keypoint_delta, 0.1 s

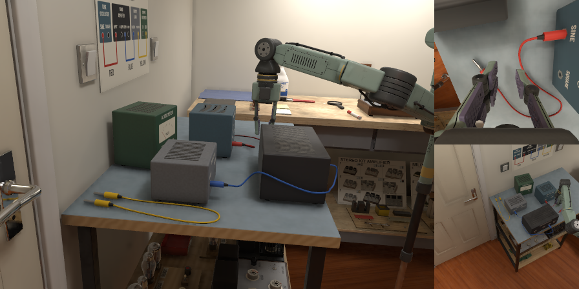R 161 306 1112, 1 100 -7, -97 2 25, 28. Base. Camera 386, 1 31 95, 100 -4 0

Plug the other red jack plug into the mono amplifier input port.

R526499511504500517501500489
